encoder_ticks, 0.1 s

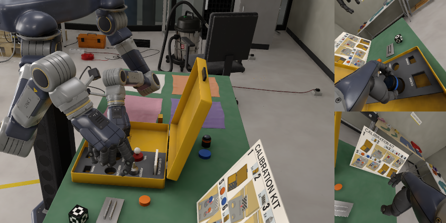R joints 65 65 -31 87 54 -103 -9, 481 -471 292, 0 0 -100, 100 0 0, 62, tips 15 8 125, 23 85 125, 6 85 125, -10 40 66, -22 39 60. L joints -4 35 -72 106 16 -82 31, 299 -154 80, 0 0 -100, -58 82 0, 41, tips 15 -18 124, 24 -73 125, 6 -75 125, -10 -42 56, -22 -41 51. Torso joints 584. Base. Camera 801 -965 771, -31 81 -50, 92 39 6
2788,2791,1701,3042,2658,874,1945,62,15,8,125,23,85,125,6,85,125,-10,40,66,-22,39,60,2007,2442,1228,3255,2233,1120,2397,41,15,-18,124,24,-73,125,6,-75,125,-10,-42,56,-22,-41,51,584,0,0,2048

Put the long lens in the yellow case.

2788,2790,1701,3042,2658,874,1946,62,15,9,125,23,85,125,6,85,125,-10,40,66,-22,39,60,2009,2439,1225,3253,2231,1124,2396,26,16,-37,120,22,-64,124,6,-65,122,-10,-42,57,-21,-40,52,584,0,0,2048
